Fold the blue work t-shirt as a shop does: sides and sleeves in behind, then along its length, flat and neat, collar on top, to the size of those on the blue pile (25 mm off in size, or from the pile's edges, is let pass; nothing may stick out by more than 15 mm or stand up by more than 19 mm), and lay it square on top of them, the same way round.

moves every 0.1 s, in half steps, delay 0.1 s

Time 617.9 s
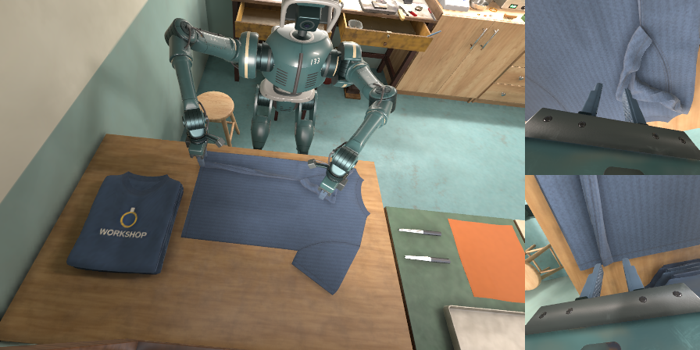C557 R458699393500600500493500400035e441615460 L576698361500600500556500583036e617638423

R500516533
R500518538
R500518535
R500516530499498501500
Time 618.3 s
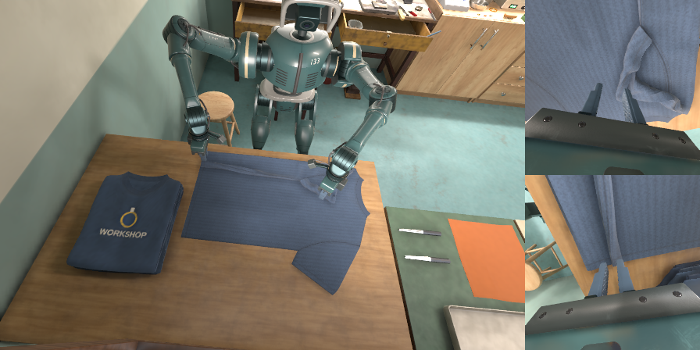C557 R458702400500600500493500400012e438615464 L576698361500600500556500583036e617638423

R501516527
R499516520
R500516514
R501516507
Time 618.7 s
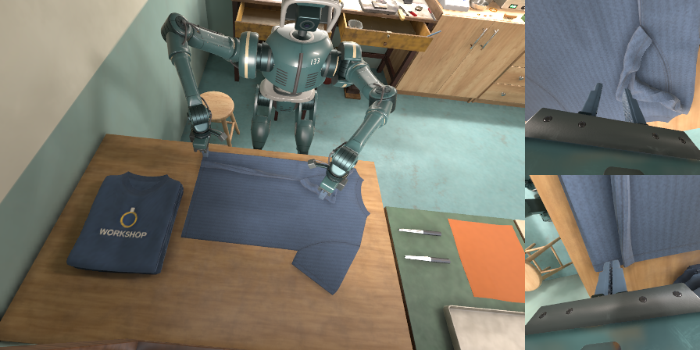C557 R458706405500600500494500400003e436615467 L576698361500600500556500583036e617638423

R501516504
R500518503
R500518503
R499518501
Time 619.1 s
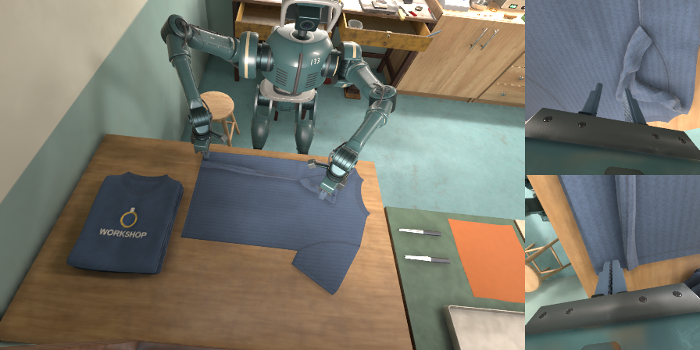C557 R459710406500600500494500400003e436616467 L576698361500600500556500583036e617638423

R499516501
R500510500
R500506500
R502504496
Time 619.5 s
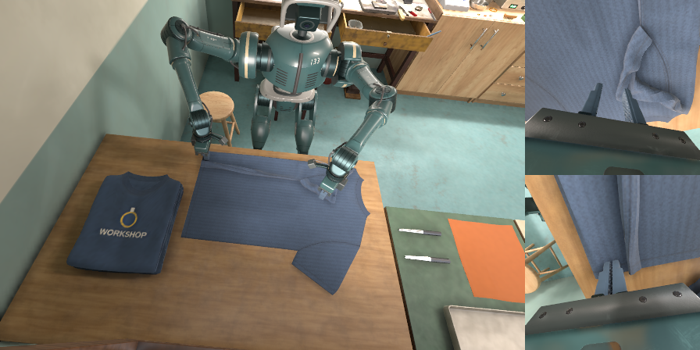C557 R459712406500600500494500400003e436617466 L576698361500600500556500583036e617638423

R500502492
R500500486
R499498482
R499500479
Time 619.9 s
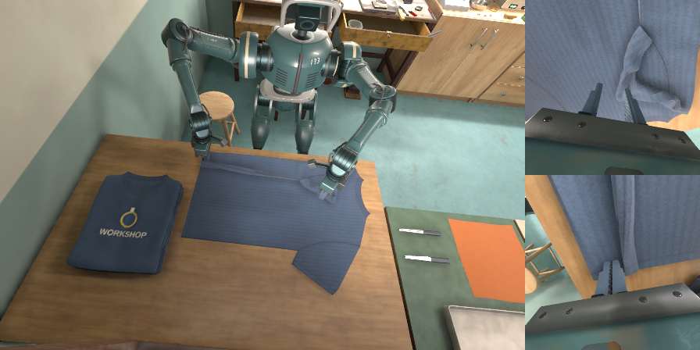C557 R458713404500600500494500400003e436618464 L576698361500600500556500583036e617638423

R499500479
R501500480
R501500480
R501500480
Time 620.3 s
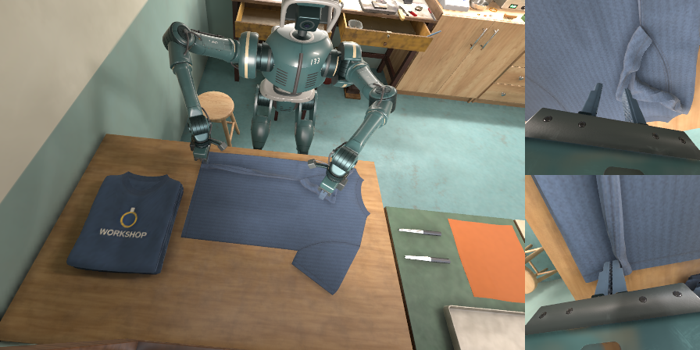C557 R458713400500600500494500400003e438619461 L576698361500600500556500583036e617638423

R501500480
R499500479
R499500479
R499500479
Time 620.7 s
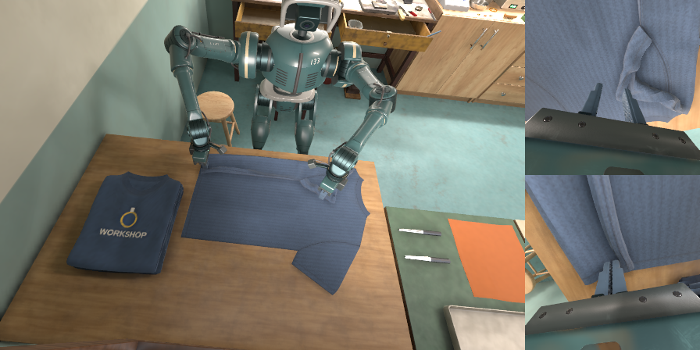C557 R458713396500600500494500400003e440620458 L576698361500600500556500583036e617638423

R501500477
R501500477
R501500477
R501500477
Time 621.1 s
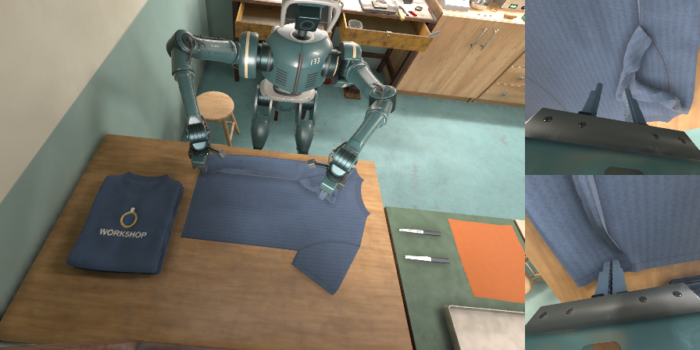C557 R458713390500600500494500400003e442621454 L576698361500600500556500583036e617638423

R501500477
R500500486
R500500494499500499500
hold
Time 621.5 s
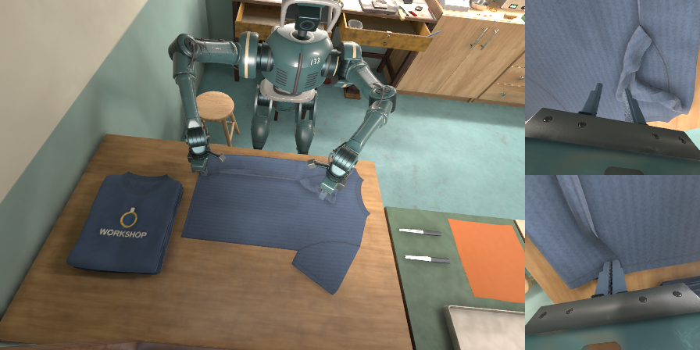C557 R458713386500600500494500400003e444623451 L576698361500600500556500583036e617638423

hold
R497500506
R491500511
R488500514
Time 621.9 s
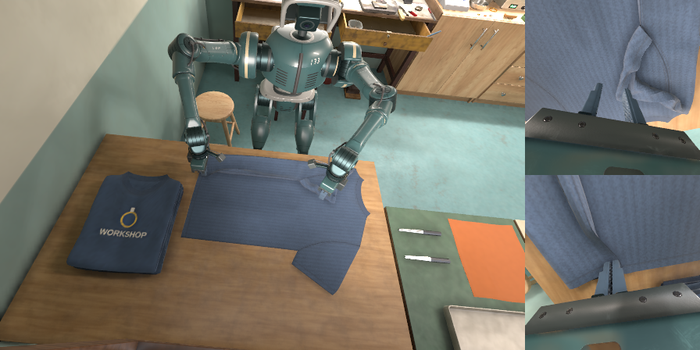C557 R458713387500600499494499400003e443623452 L576698361500600500556500583036e617638423

R491500514
R494500511501500501500
R495500510
R496500507
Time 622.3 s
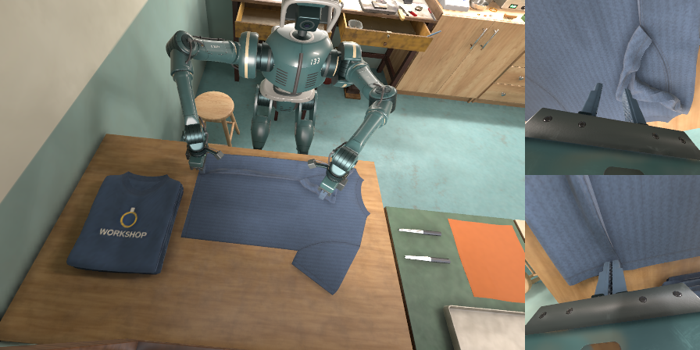C557 R456713390500600500494500400003e442622454 L576698361500600500556500583036e617638423

R497500506501502499500
R498498504
R500494503500500500500
R500488503
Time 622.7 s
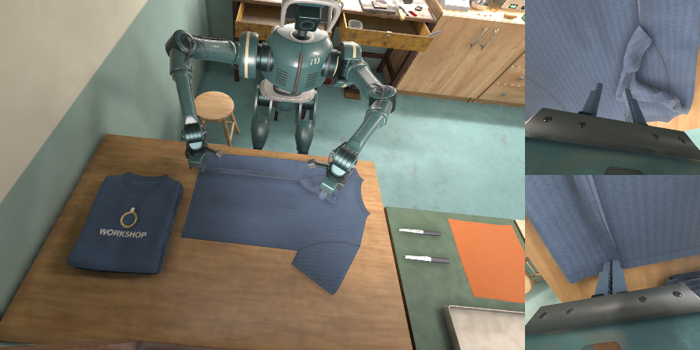C557 R456712391500600500493500400003e441622455 L576698361500600500556500583036e617638423

R500486503
R504486502
R508486503
R516484502
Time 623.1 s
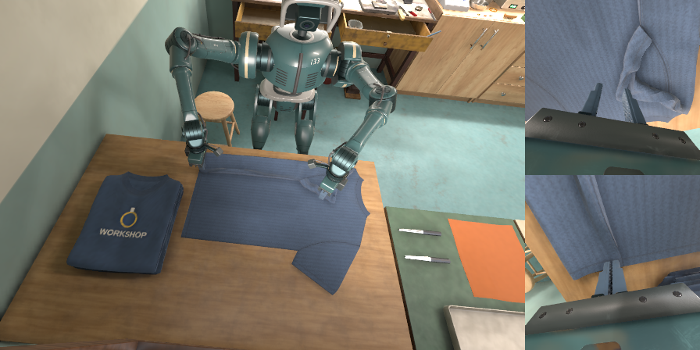C557 R456710391500600500493500400003e441621456 L576698361500600500556500583036e617638423

R521482502
R527480502
R532478502e503496500
R537478501e499502499
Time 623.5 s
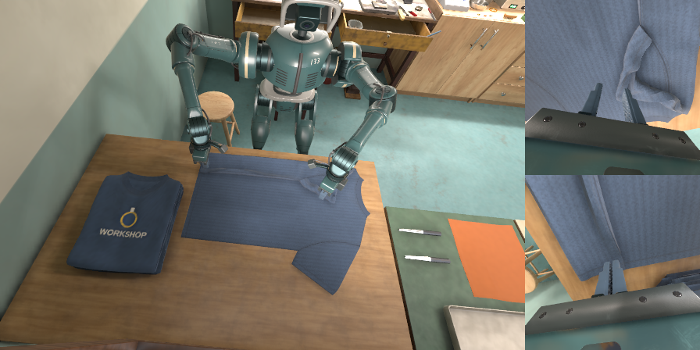C557 R460706392500600500493500400003e442618457 L576698361500600500556500583036e617638423

R537480501e503498497
R523488501
hold
R500500500
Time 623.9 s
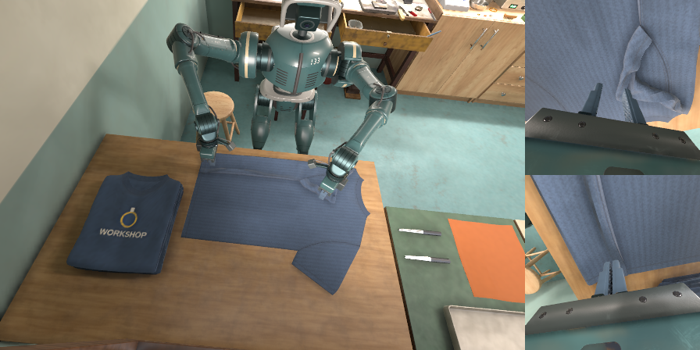C557 R467702392500600500494500400003e443617457 L576698361500600500556500583036e617638423

R500500500
L501500504500500500470
L502504520500496500500
L503508535500492500500
L503510544500490500500
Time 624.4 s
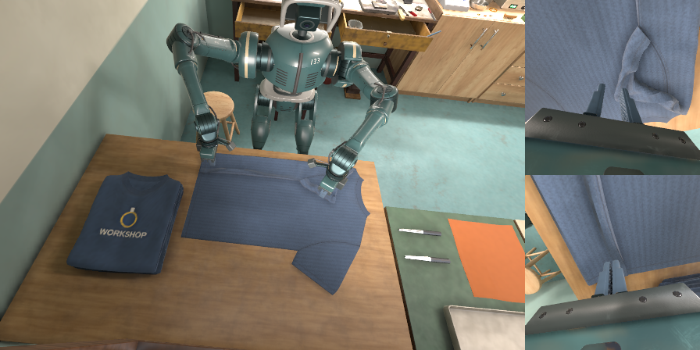C557 R467702392500600500493500400003e443617457 L576698362500600500555500583023e619637423

L503510544500488500500
L502510540500488500500e527484511
L500512535501490499500
L499512531501490499500
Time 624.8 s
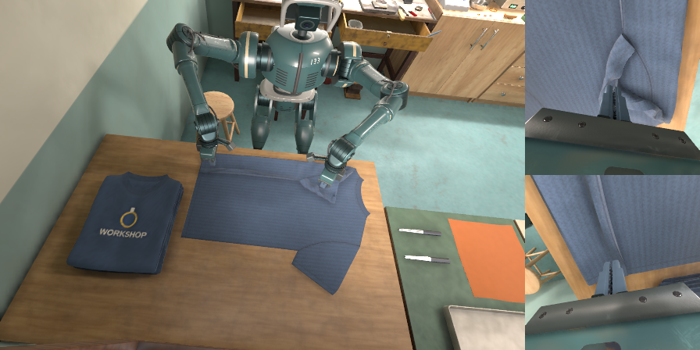C557 R467702392500600500494500400003e443617457 L576701372500600500548500588002e627634426

L501512527500488500500
L502512520500488500500
L501514516500490500500
L500516511
